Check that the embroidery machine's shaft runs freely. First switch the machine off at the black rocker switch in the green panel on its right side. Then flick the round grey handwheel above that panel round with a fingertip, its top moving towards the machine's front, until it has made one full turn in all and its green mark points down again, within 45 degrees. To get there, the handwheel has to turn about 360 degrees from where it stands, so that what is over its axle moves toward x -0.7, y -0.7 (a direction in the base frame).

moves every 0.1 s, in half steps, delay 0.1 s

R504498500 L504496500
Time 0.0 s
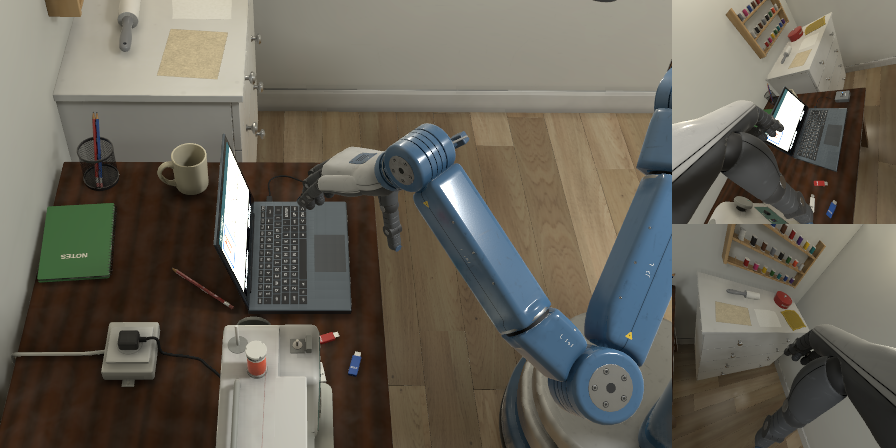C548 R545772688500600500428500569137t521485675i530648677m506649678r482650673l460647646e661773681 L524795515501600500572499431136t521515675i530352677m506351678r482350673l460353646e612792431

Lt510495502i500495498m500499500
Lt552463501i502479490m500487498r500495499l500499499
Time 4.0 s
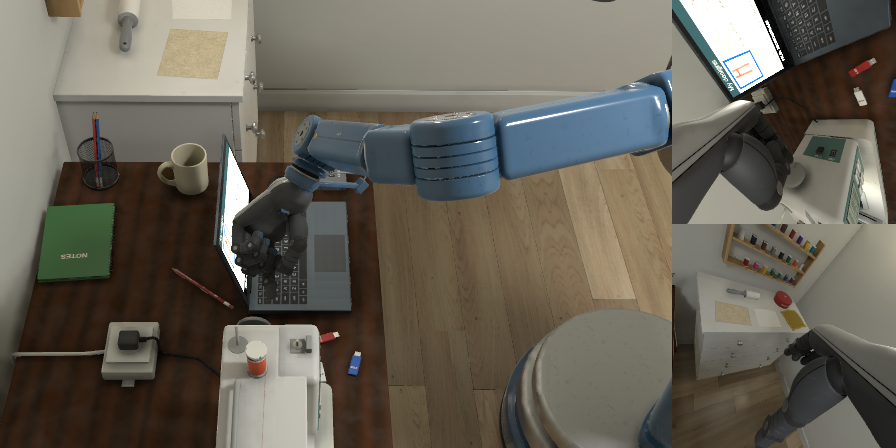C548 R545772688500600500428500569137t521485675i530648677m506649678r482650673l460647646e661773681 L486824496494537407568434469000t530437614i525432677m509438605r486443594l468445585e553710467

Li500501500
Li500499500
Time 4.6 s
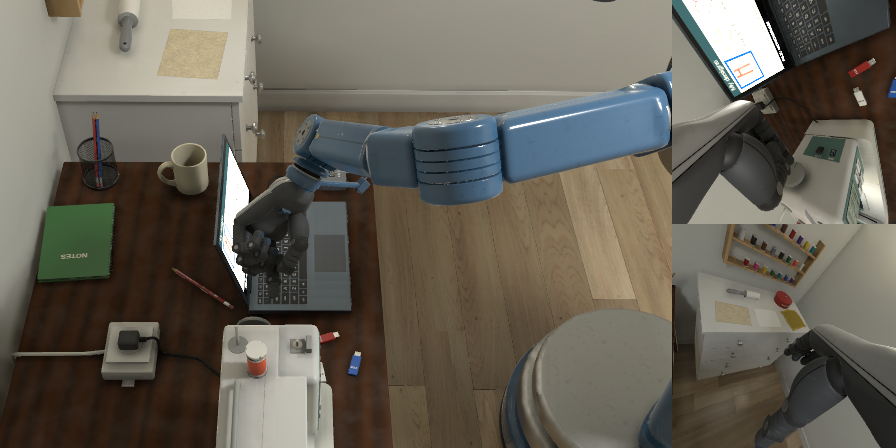C548 R545772688500600500428500569137t521485675i530648677m506649678r482650673l460647646e661773681 L486823496494538408568434469000t530438614i525435676m509438605r486443594l468445585e553710466

Li499498501
hold
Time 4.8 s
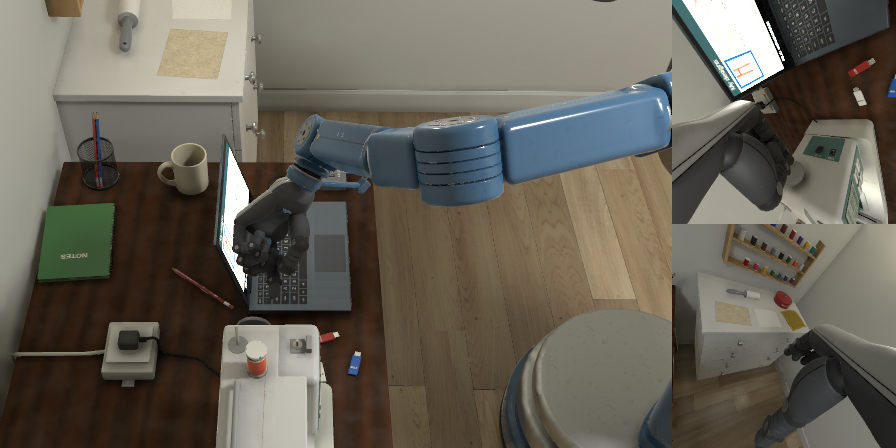C548 R545772688500600500428500569137t521485675i530648677m506649678r482650673l460647646e661773681 L486823495494538408568434469000t530438614i525435676m509438605r486443594l468445585e554710466

L502510494
L503532484500502498500i500497501
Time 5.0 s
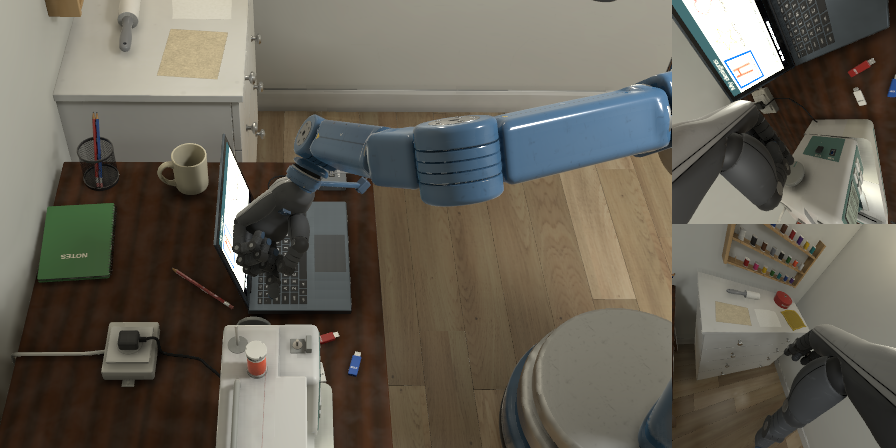C548 R545772688500600500428500569137t521485675i530648677m506649678r482650673l460647646e661773681 L486823495494538408568434469000t530438614i525434676m509438605r486443594l468445585e554710466

L505556472
L505570464500502498500e480504541
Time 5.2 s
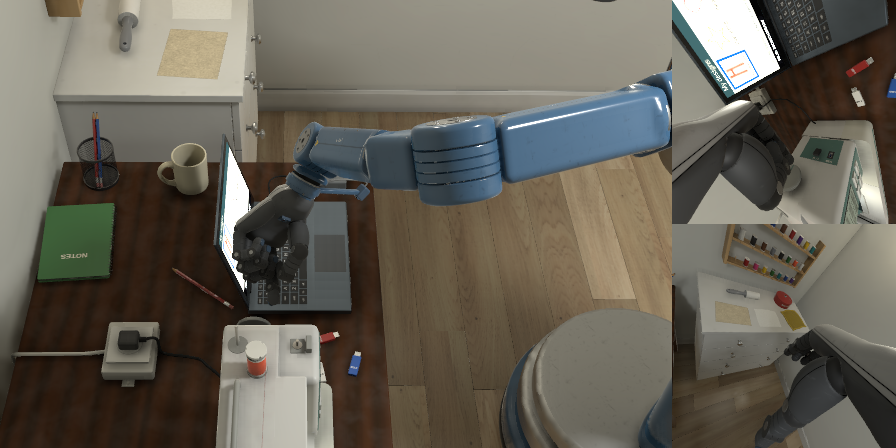C548 R545772688500600500428500569137t521485675i530648677m506649678r482650673l460647646e661773681 L486828493494537407568433469000t530438614i525434676m509438605r486443594l468445585e553711467

L504572458e480504541
L502564456e487520521
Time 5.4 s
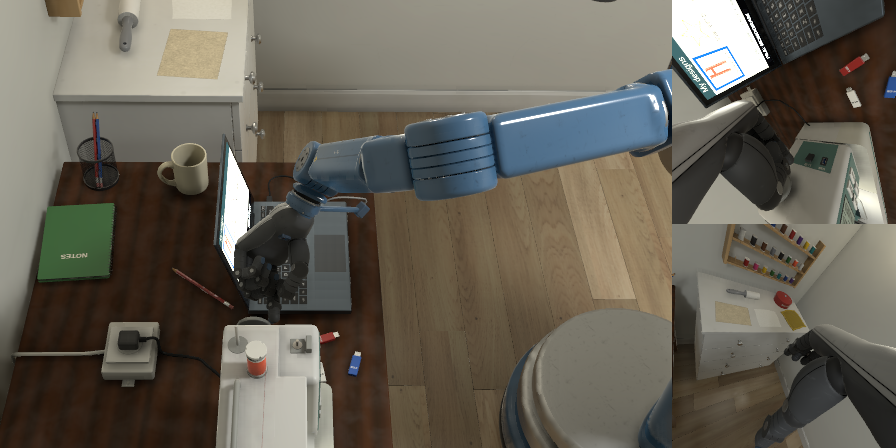C548 R545772688500600500428500569137t521485675i530648677m506649678r482650673l460647646e661773681 L487834490494537407567433469000t530438614i525434676m509438605r486443594l468445585e552711470

L506548454
L506528458
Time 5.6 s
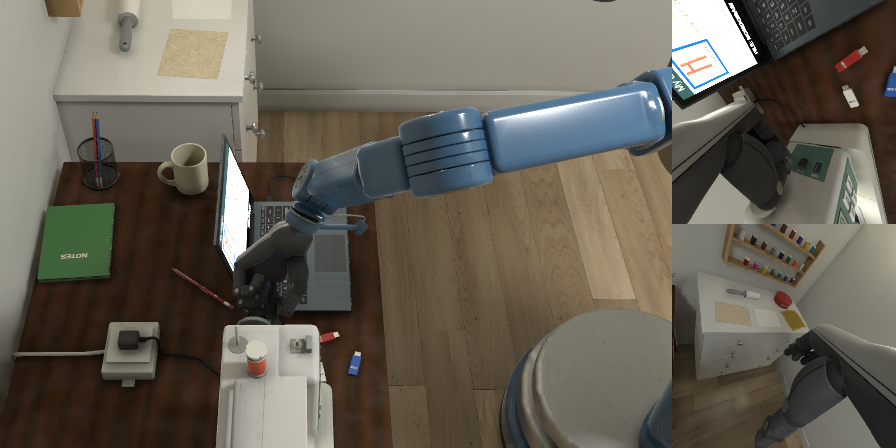C548 R545772688500600500428500569137t521485675i530648677m506649678r482650673l460647646e661773681 L487843484494537407567432469000t530438614i525434676m509438605r486443594l468445585e550713472

L505510466
L503502474
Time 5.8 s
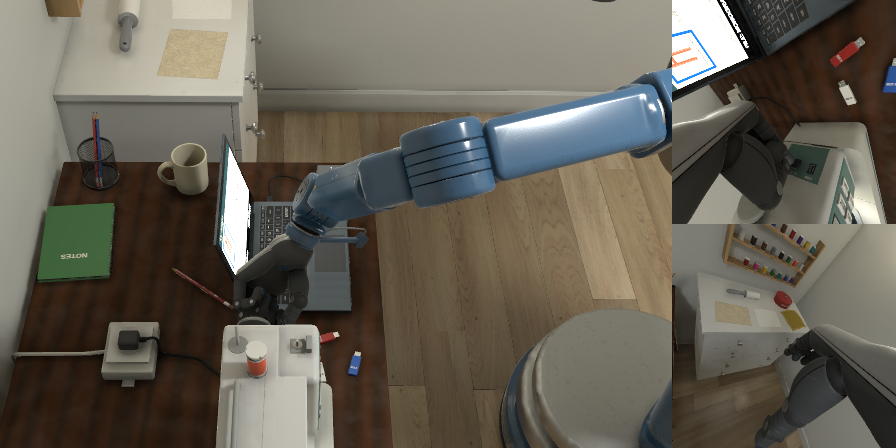C548 R545772688500600500428500569137t521485675i530648677m506649678r482650673l460647646e661773681 L487846480494537407567433469000t530438614i525434676m509438605r486443594l468445585e551715470

L503496480
L503494482
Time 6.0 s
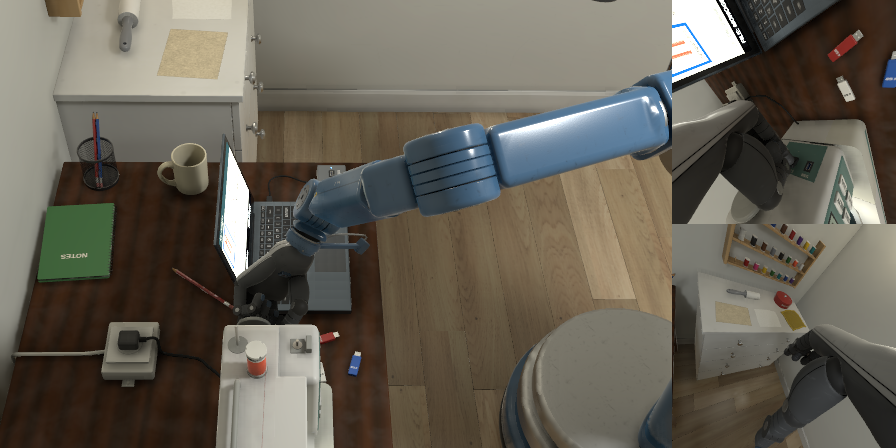C548 R546772688500600500428500569137t521485675i530648677m506649678r482650673l460647646e661773681 L487846478494538408567433468000t530438614i525434676m509438605r486443594l468445585e552716467

L503496484i499498501
R504496498
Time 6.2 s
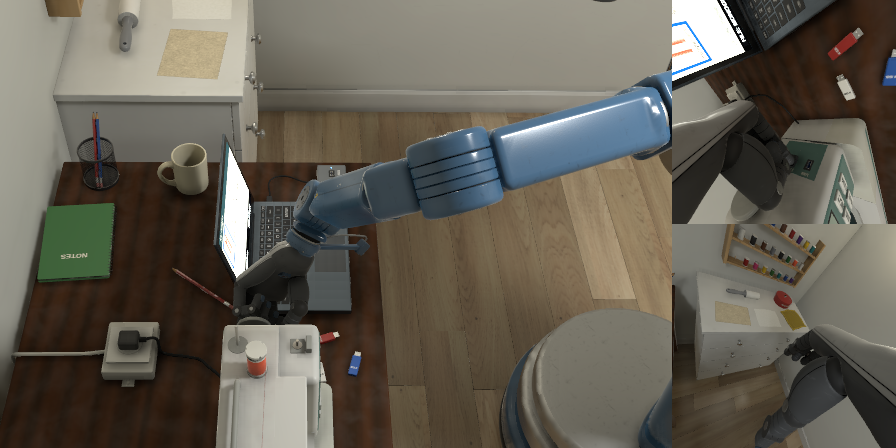C548 R546772689500600500428500569137t521485675i530648677m506649678r482650673l460647646e661773681 L487846478493538408567433467000t530438614i525434676m509438605r486443594l468445585e553716465

Li499497501
R502496496
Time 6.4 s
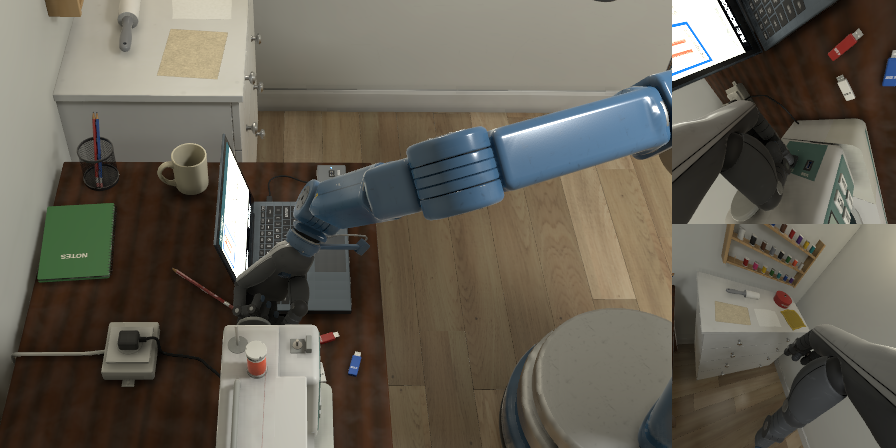C548 R546772689500600500428500569137t521485675i530648677m506649678r482650673l460647646e661773681 L487846478493538408567433467000t530437614i525434676m509438605r486443594l468445585e553716465

hold
L500496496i499496501
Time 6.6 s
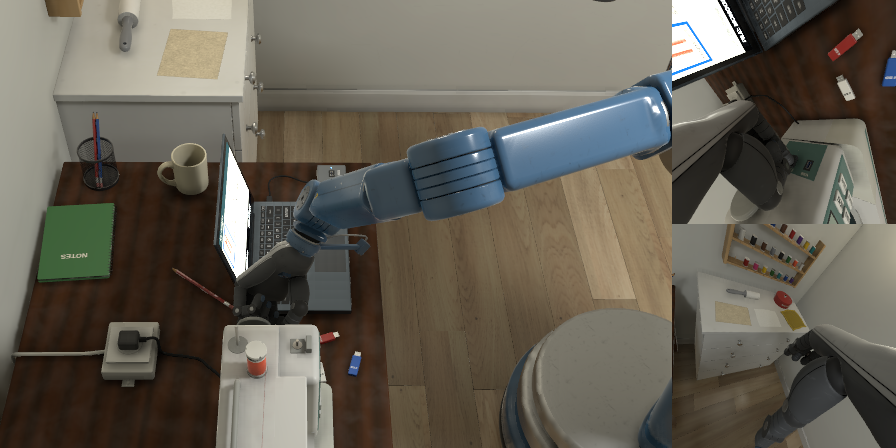C548 R545772688500600500428500569137t521485675i530648677m506649678r482650673l460647646e661773681 L487846478494539408567433467000t530437614i525434676m509438605r486443594l468445585e553716465

L497496516
L473484521
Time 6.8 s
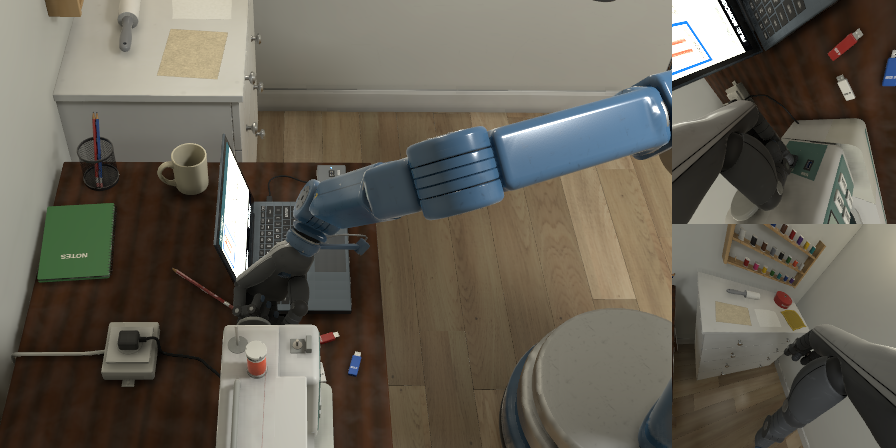C548 R545772688500600500428500569137t521485675i530648677m506649678r482650673l460647646e661773681 L487846478494538408567433468000t530437614i525433676m509438605r486443594l468445585e553716465

L437466511i499497501
R504498504 L416446497i500498501
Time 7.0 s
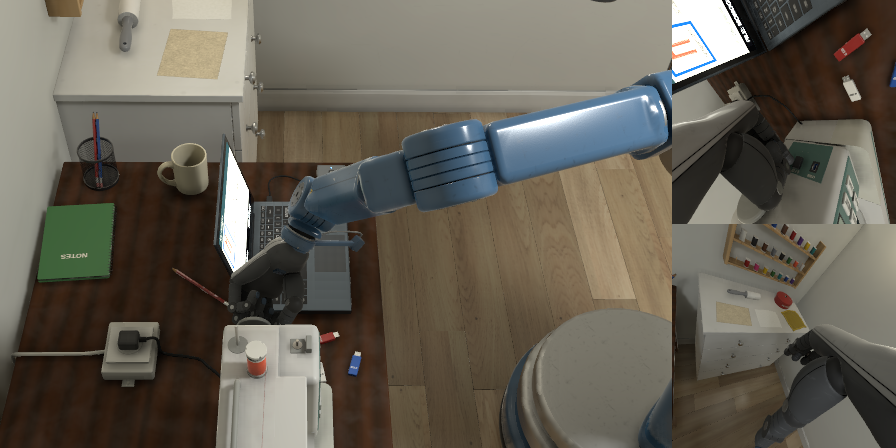C548 R545772687500600500428500569137t521485675i530648677m506649678r482650673l460647646e660773681 L483845479494538408567433468000t530437614i525433676m509438605r486443594l468445585e551715469

R506498502 L414430493
R506496500 L434416491
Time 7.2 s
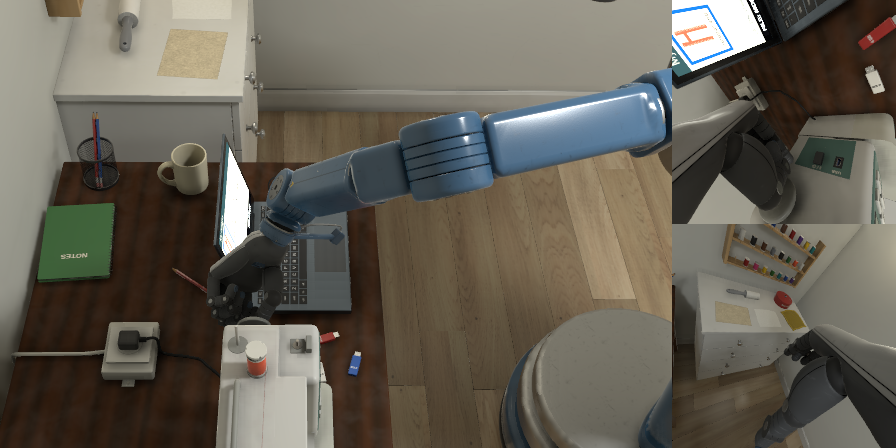C548 R545772688500600500428500569137t521485675i530648677m506649678r482650673l460647646e661773681 L473839479494537407567432468000t530437614i524431677m509438605r486443594l468445585e550714471

L466404491500500502500
R504496496 L508416488i500501500
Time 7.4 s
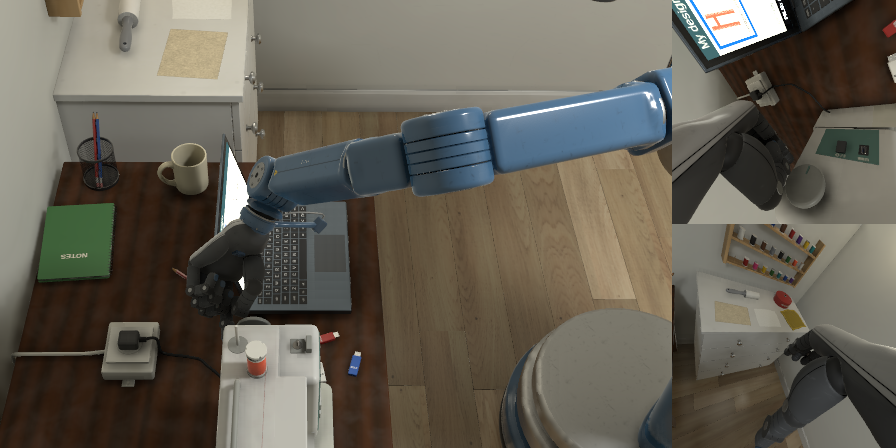C548 R546772689500600500428500570137t521485675i530648677m506649678r482650673l460647646e661773681 L466830478494538408567433468000t530437614i525431677m509438605r486443594l468445585e551711471

L544444492
L562466495
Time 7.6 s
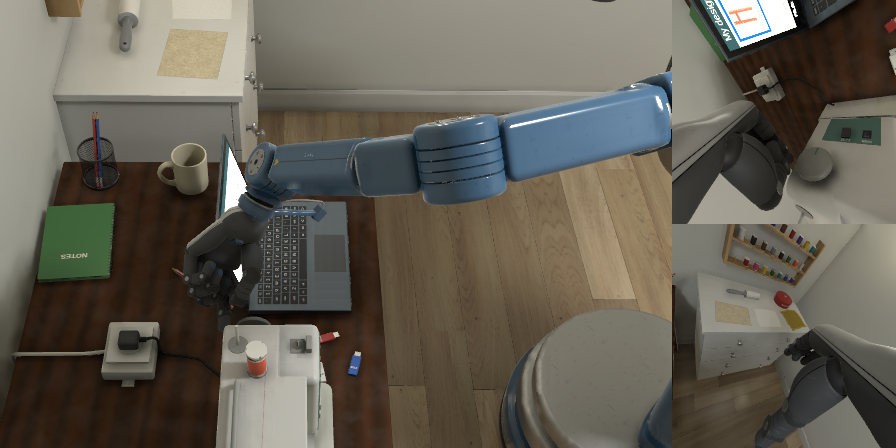C548 R546772688500600500428500569137t521485675i530648677m506649678r482650673l460647646e661773681 L468822478494539408567433467000t530437614i525432677m509438605r486443594l468445585e554709465

R502498500 L564470497
L570486497e519518465
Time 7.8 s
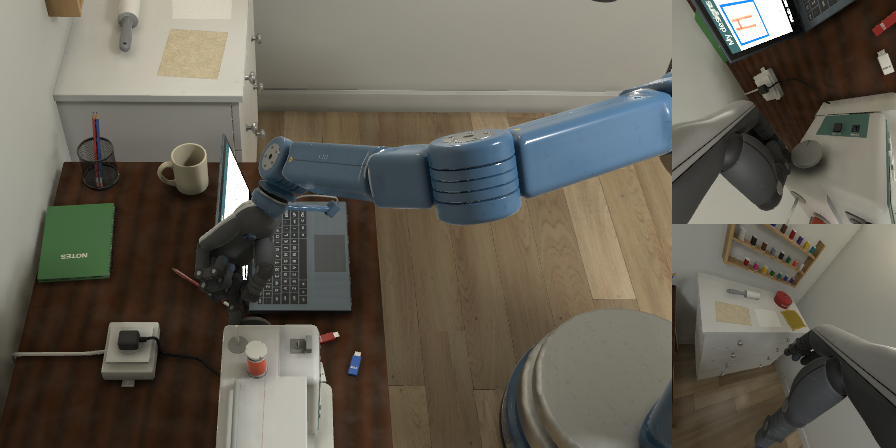C548 R546772688500600500428500569137t521485675i530648677m506649678r482650673l460647646e661773681 L473819478492539408568434467000t530437614i524428678m509438605r486443594l468445585e558709458

L576512495i501504499
L580530493
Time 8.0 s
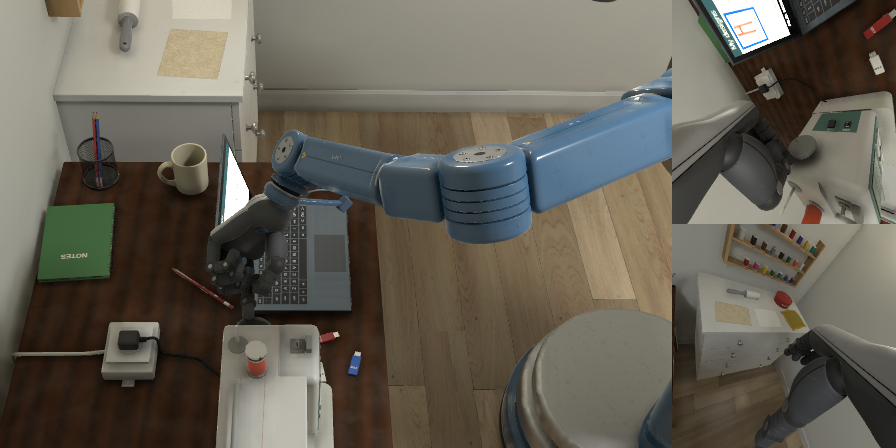C548 R546772688500600500428500569137t521485675i530648677m506649678r482650673l460647646e661773681 L479816479492538408568434467000t530438614i526439674m509438605r486443594l468445585e561712452

L571524489i499494502
L534490491i499494502
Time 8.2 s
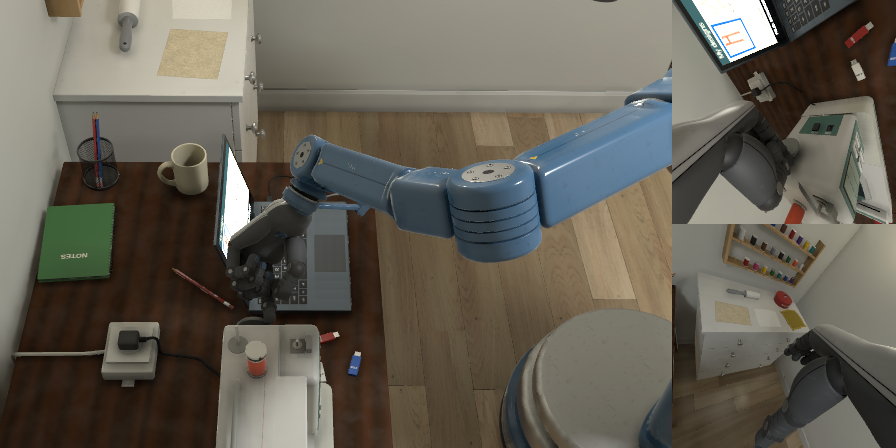C548 R546772688500600500428500569137t521484675i530648677m506649678r482650673l460647646e661773681 L487820479493538408567434467000t530438614i525435676m509438605r486443594l468445585e564716448

R502498500 L484448493
L450436496e478442539
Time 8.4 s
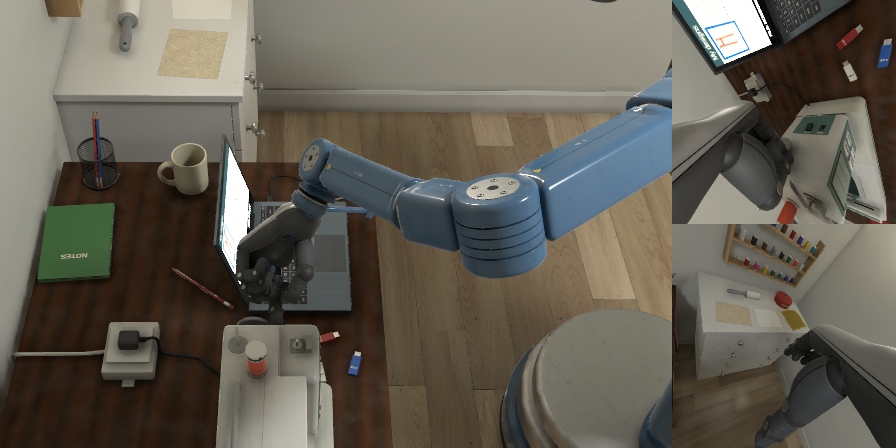C548 R545772688500600500428500569137t521485675i530648677m506649678r482650673l460647646e661773681 L488819478493538408567433467000t530437614i525433676m509438605r486443594l468445585e566719445

L444464498e465432563
L444490498e457432582
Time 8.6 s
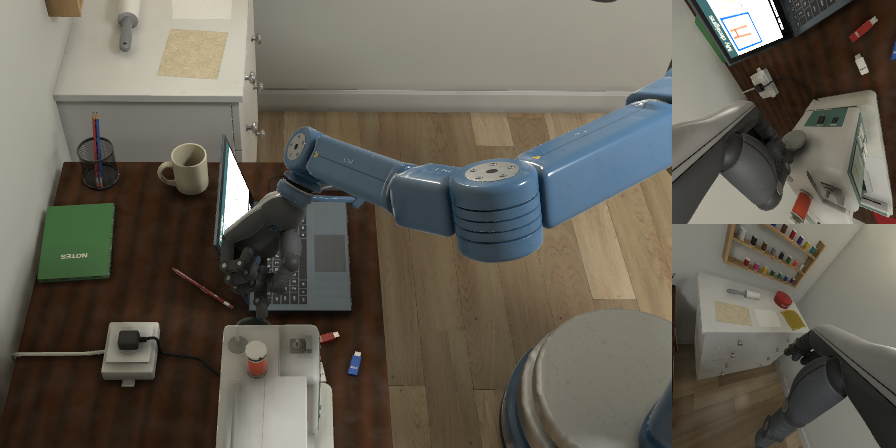C548 R546772688500600500428500569137t521484675i530648677m506649678r482650673l460647646e661773681 L481813477494538408567433468000t530437614i525432677m509438605r486443594l468445585e565713448

L442506500e456444588
L448530500e454462596
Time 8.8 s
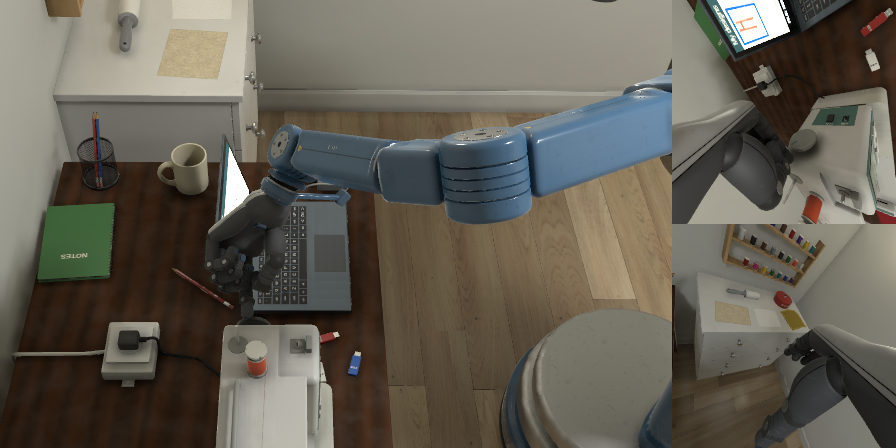C548 R546772689500600500428500569137t521485675i530648677m506649678r482650673l460647646e661773681 L475813477495537407567432469000t530437614i525432677m509438605r486443594l468445585e561706455

L456552498e454478602
L486542497
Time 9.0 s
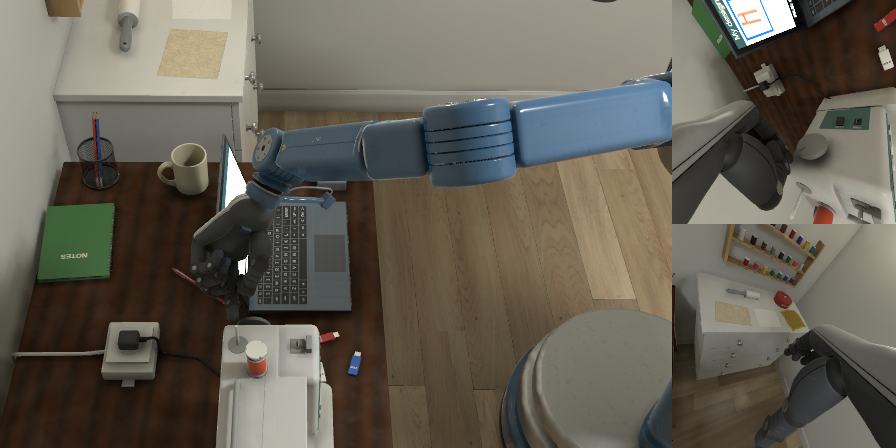C548 R546772688500600500428500569137t521485675i530648677m506649678r482650673l460647646e661773681 L469817477495536407567432470000t530437614i525431677m509438605r486443594l468445585e556701465

R504496500 L526510499i500501500
L556484498
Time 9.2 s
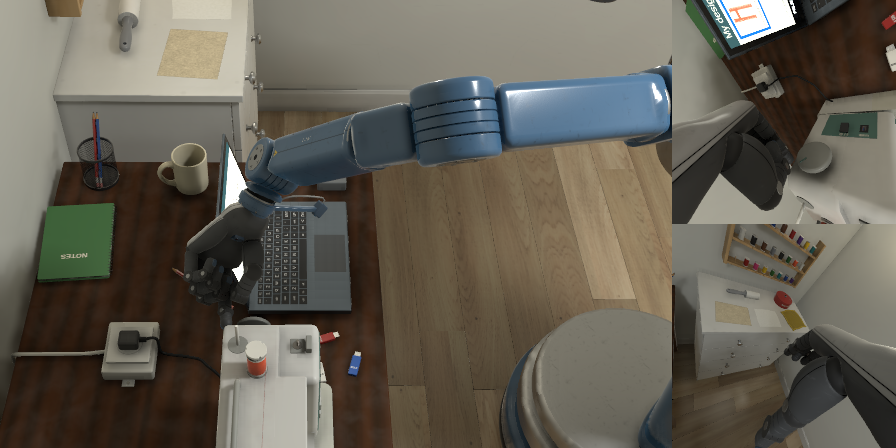C548 R545773688500600500428500569137t521484675i530648677m506649678r482650673l460647646e661773681 L468821477495536407567432470000t530437614i524431677m509438605r486443594l468445585e552700473

L564472497i500501500
L568484497
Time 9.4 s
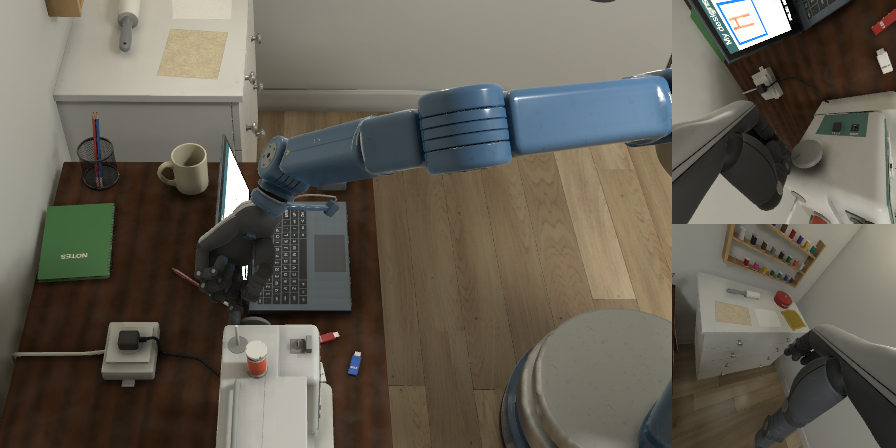C548 R545772688500600500428500569137t521484675i530648677m506649678r482650673l460647646e661773681 L473819478493537408567434468000t530437614i524427678m509438605r486443594l468445585e555699469

L574512497i501506498
L578532495i500501500
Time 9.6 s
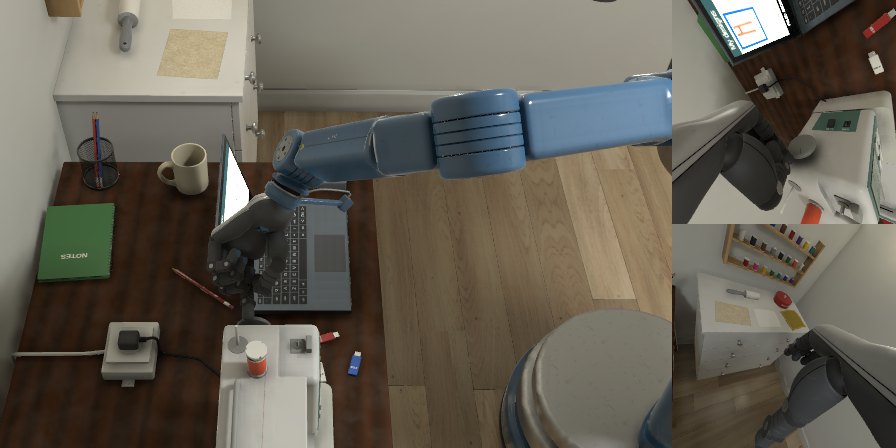C548 R546772688500600500428500569137t521484675i530648677m506649678r482650673l460647646e661773681 L477816478492538408568434467000t530437614i525433676m509438605r486443594l468445585e558696464

L566524493i499494503
L530490493i499495502
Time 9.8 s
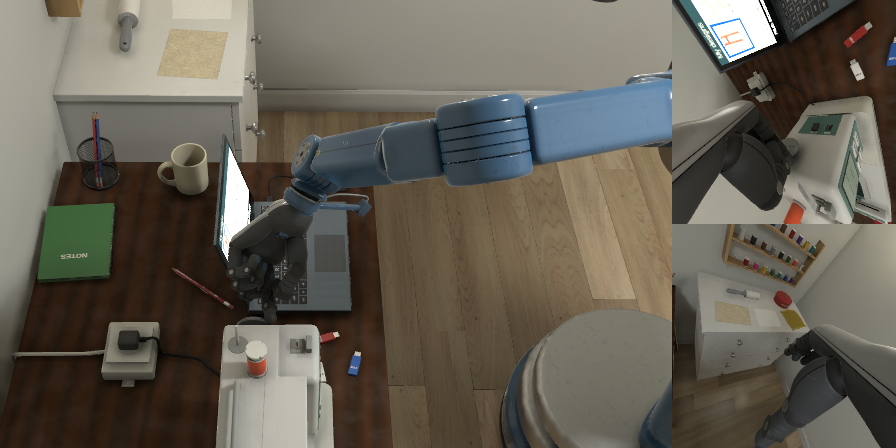C548 R546772688500600500428500569137t521484675i530648677m506649678r482650673l460647646e661773681 L487820478493538408567434467000t530437614i525435676m509438605r486443594l468445585e559697462

R504496500 L482448495
L436438499
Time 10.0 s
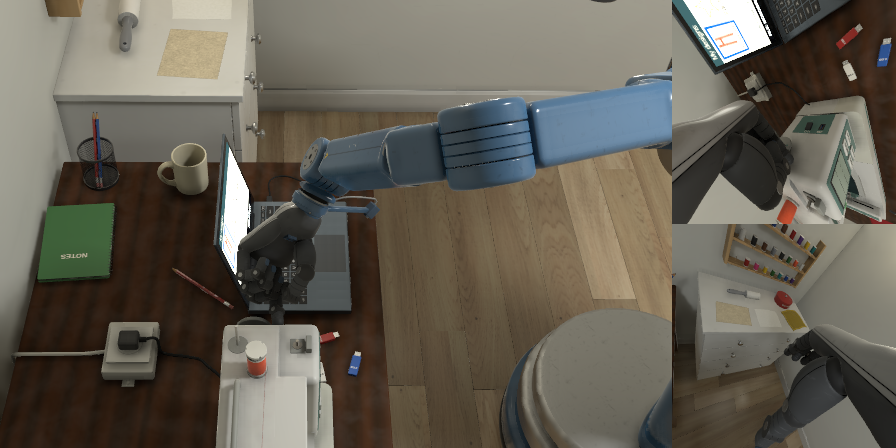C548 R545772688500600500428500569137t521484675i530648677m506649678r482650673l460647646e661773681 L488819477493538408567433468000t530437614i524432677m509438605r486443594l468445585e560697460

L410466500e472502547
L414512499e457516568
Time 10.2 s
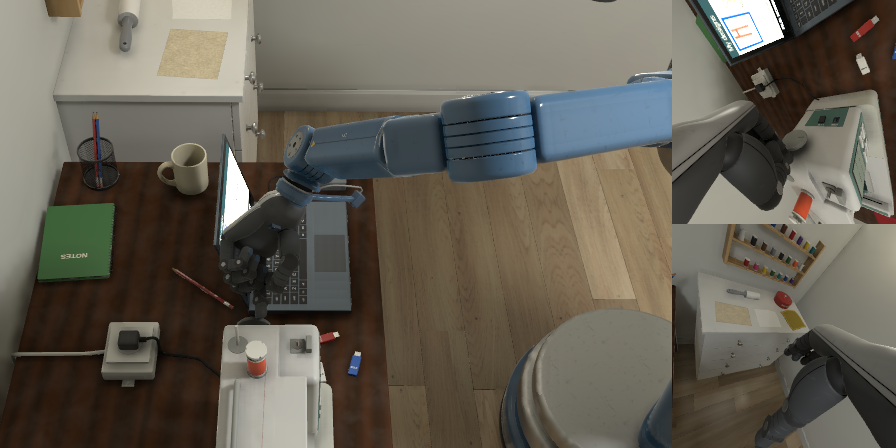C548 R546772688500600500428500569137t521484675i530648677m506649678r482650673l460647646e661773681 L480812478494538408567433468000t530437614i524432677m509438605r486443594l468445585e561694461

R500500500 L432546499e455530570
L454558498e461530566
